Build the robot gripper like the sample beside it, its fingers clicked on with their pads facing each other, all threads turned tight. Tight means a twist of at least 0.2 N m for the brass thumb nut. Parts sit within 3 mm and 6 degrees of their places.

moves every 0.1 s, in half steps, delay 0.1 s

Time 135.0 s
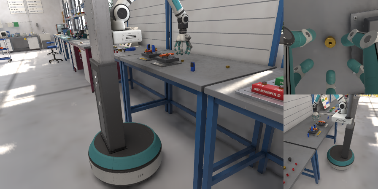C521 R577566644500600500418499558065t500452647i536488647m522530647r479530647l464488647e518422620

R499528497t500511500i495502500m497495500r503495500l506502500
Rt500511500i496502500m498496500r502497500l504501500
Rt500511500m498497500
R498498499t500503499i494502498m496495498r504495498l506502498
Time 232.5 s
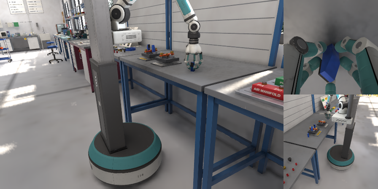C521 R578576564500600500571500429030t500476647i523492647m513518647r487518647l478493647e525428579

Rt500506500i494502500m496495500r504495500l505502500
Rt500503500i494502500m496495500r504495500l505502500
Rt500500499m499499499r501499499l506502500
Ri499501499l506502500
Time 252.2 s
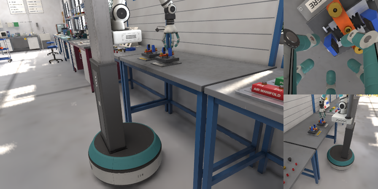C521 R549544626500600498588501547066t500458647i539488647m524533646r476533647l461487647e491404607

R501420498504500500500t500489500i511496500m507510500r493510500l489496500
R501456498t500489500i512496500m507510500r493509500l489496500
Rt500489500i512496500m507510500r493509500l488496500
R500500500t500489500i512496500m507510500r493510500l488496500
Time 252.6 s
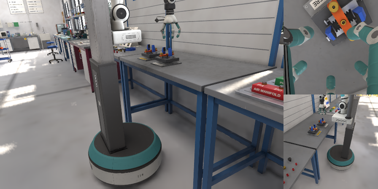C521 R549530626500600500588500547094t500444647i552483647m532544647r468544647l448483647e477400602

Rt500489500i511496500m507509500r493509500l489497500
Rt500493500
Ri504499500
hold
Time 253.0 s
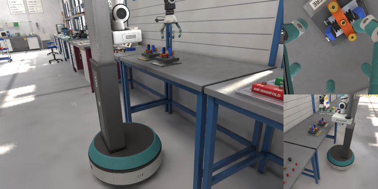C521 R549530626500600500588500547118t500432647i564479647m539554647r461554647l437480647e477400602

hold
hold
hold
hold
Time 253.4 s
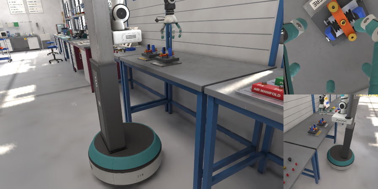C521 R549530626500600500588500547119t500432647i564479647m540555647r460554647l436479647e477400602

hold
hold
hold
hold
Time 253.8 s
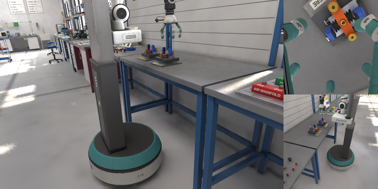C521 R549530626500600500588500547119t500432647i564479647m540555647r460554647l436479647e477400602

done
